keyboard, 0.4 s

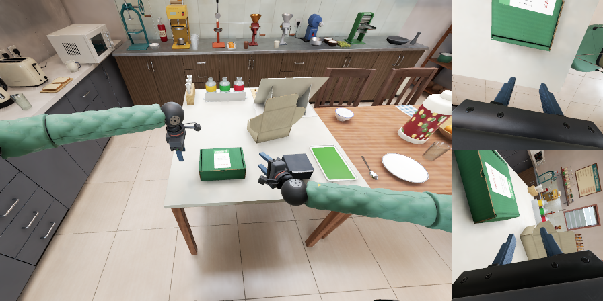R 153 586 521, -37 24 90, -1 -97 26, 50. L -196 590 563, 0 100 0, 3 0 -100, 50. Base. Head -2 45. Camera 746, 0 71 70, 100 0 0

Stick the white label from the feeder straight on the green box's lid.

R> d1 f1 w1 L> d1 w1
